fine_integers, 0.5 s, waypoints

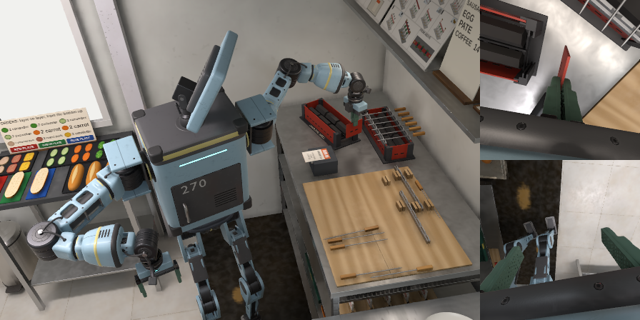R 298 -269 134, 0 0 -100, 0 -100 0, 110. L -131 776 162, 0 0 -100, 100 5 0, 2. Base. Camera 1308 -258 1337, -76 24 -61, 39 91 -12
29814,-26895,13448,-31396,-15,17,11000,-13083,77589,16247,-21668,-22667,-14,213,0,0,0

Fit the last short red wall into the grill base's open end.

29839,-26918,13408,-31398,-15,33,11000,-19031,77849,15659,-22209,-22195,-23,0,-1,0,0
